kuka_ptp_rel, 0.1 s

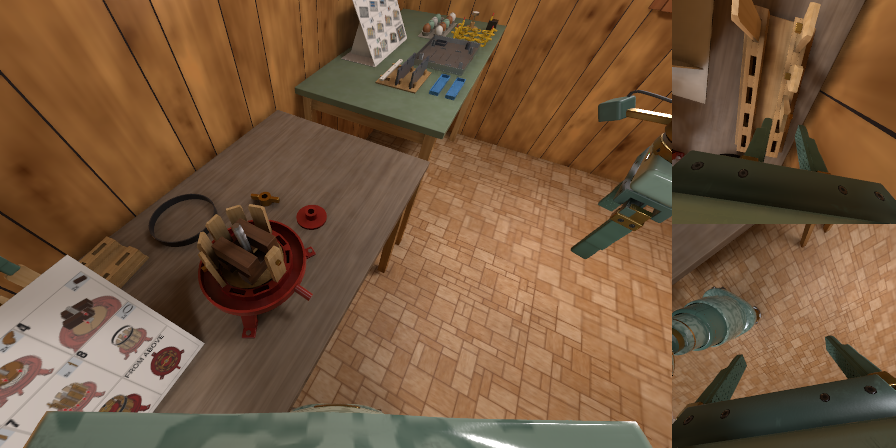R joints 103 80 -88 122 -124 119 138, 365 -371 323, 1 1 -100, 70 -71 0, 110. L joints 48 80 -55 64 115 -91 -12, 374 662 159, 0 1 -100, 36 93 1, 34. Torso joints 381. Base. Camera 126 1 630, 61 1 -80, 1 -100 0

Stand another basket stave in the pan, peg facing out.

L: PTP_REL {A1 -0.60, A2 -0.81, A3 -0.15, A4 -1.00, A5 -0.54, A6 1.18, A7 -0.86}
